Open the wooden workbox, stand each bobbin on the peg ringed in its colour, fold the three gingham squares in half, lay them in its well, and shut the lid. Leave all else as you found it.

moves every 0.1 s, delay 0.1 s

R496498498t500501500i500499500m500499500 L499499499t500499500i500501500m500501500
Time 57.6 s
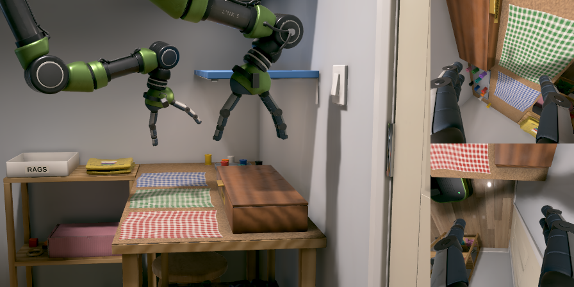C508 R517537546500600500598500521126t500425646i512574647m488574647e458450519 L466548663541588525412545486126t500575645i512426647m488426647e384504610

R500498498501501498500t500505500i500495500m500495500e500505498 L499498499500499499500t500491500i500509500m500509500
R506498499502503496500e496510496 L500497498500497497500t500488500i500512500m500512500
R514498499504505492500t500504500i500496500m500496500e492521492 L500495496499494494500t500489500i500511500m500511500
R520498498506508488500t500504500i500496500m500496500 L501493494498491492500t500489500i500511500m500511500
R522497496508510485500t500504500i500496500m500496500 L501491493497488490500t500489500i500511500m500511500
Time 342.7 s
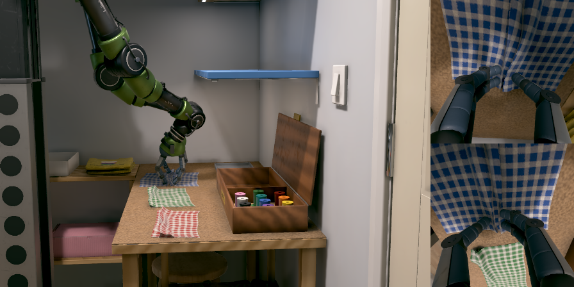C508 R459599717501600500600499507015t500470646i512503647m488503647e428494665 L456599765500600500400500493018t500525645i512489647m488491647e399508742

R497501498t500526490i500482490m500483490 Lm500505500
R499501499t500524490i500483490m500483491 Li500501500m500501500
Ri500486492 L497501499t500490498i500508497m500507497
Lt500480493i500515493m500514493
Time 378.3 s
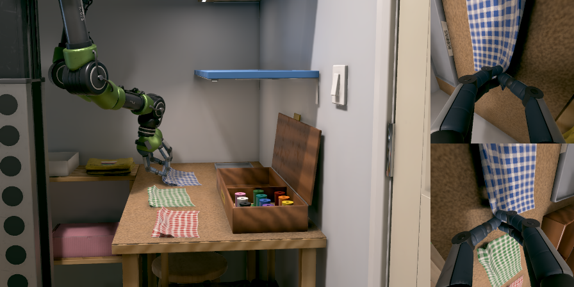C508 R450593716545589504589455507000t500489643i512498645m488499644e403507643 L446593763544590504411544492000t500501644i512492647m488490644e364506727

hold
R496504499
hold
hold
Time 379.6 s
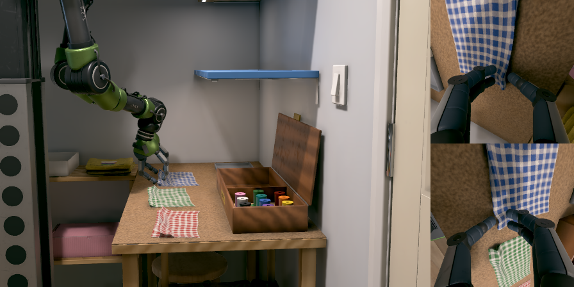C508 R445597716536593503593464509024t500478645i512520646m488520646e404507645 L441597762536593503407536492025t500522645i512479646m488479647e365506728

R490500498499500507500 L490499499500500507500
R491499499499500507500 L491498499499500507500
R491496499499500507500 L491496499499500507500
R493492499500500506500 L493493499499500506500
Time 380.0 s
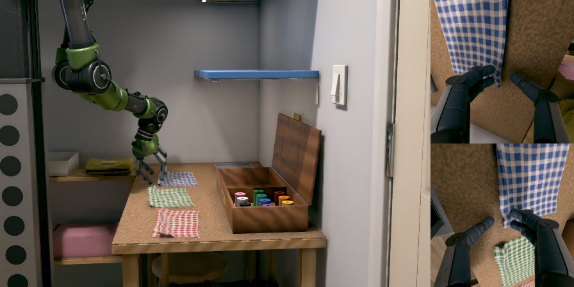C508 R443597715530595502595470509026t500477645i512521646m488521646e404506645 L439597762530595503405530492026t500523646i512479646m488479647e366506728

R496487499500500505500 L496487499500500505500
R499483499500500504500 L499483499500500504500
R505482499500500504500 L505482499500500504500
R510484500 L510484500
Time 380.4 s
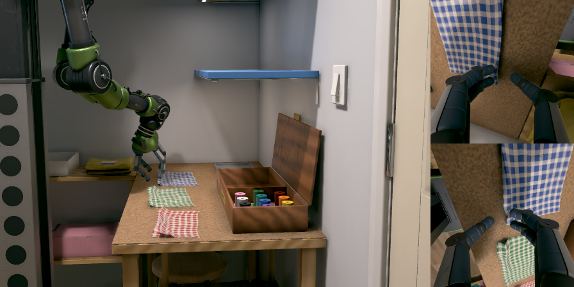C508 R442593715523597502597476509026t500477645i512521646m488521646e405506645 L437593762524597502403524491026t500523646i512479646m488479647e367507729

R516489501500500503500 L516489501500500503500
R518494501 L518493501
R514497501 L514497501
L508498500
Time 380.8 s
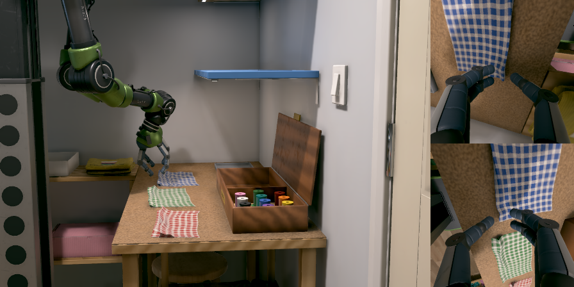C508 R445590716521598502597479509026t500477645i512521646m488521646e407506647 L441590762521598502403521491026t500523646i512479646m488479647e370507731

hold
hold
hold
hold
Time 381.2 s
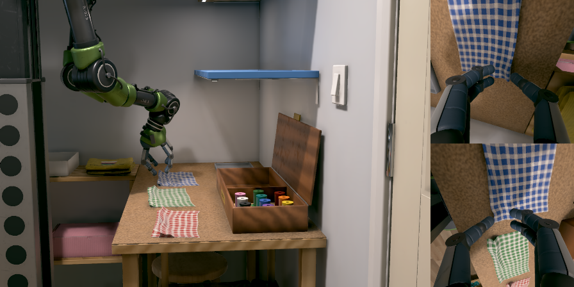C508 R447589716520598502597480509026t500477645i512521646m488521646e408506648 L443589763521598502403521491026t500523646i512479646m488479647e372508732

R502500499t500504500i500497500m500497500 L502501499t500496500i500504500m500504500
R505501500i500496500m500496500 L504502500t500495500i500505500m500505500
R509502500500501499500t500504500 L507503500t500495500m500505500
R512503501t500505500i500496500m500496500 L509503500500500499500t500495500i500505500m500505500
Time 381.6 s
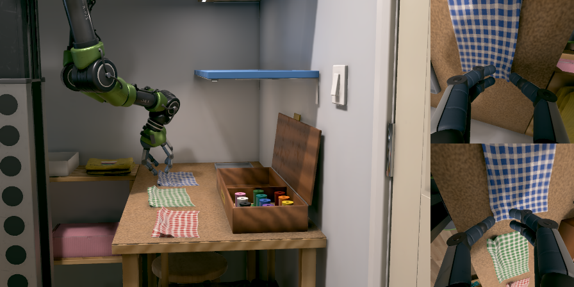C508 R448590716520598502597480509021t500481645i512518646m488518646e408505648 L444590763520598502403521491019t500519646i512482646m488482647e373508732

R513504501i500496500m500496500 L511504500t500495500i500505500m500505500
R512505501t500504500i500496500m500496500 L510505500t500495500i500505500m500505500
R511506500t500505500i500496500m500496500 L509507500t500495500i500505500m500505500
R510507501i500496500m500496500 L507507500t500495500i500505500m500505500
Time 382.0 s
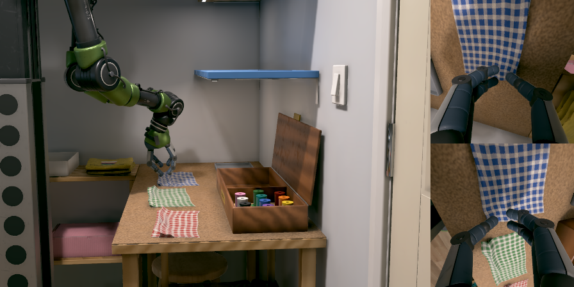C508 R452591716521598502597479508012t500485645i512514646m488514646e411504651 L447591763521598502403521491008t500513646i512488647m488488647e376508734

R509508500t500505500i500496500m500496500 L505508500t500495500i500505500m500505500
R507509500t500505500i500496500m500496500 L504509499t500495500i500505500m500505500
R506510500t500505500i500496500m500496500 L502510499t500499500i500501500m500501500
R505511500t500504500i500496500m500496500 L502511499t500493497i500505498m500506498
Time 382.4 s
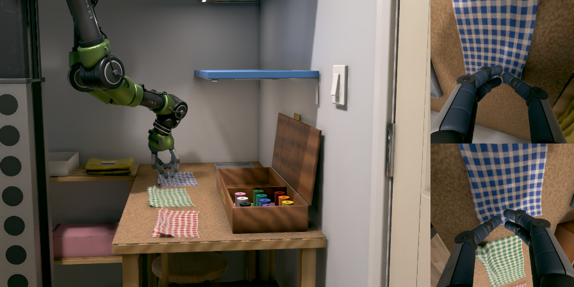C508 R455594717521598501597479508002t500491645i512510646m488510646e413503652 L449594763521598502403521491000t500508646i512493647m488493647e377508734

R503511499t500503500i500496500m500496500 L501510499t500485492i500512494m500512494
R502510499t500502499i500499499m500499499 L501508499t500477486i500518490m500518490
Rt500510495i500493497m500493497 Lt500481488i500516492m500516491
Rt500518490i500486494m500486494 Lt500488494i500510496m500510496
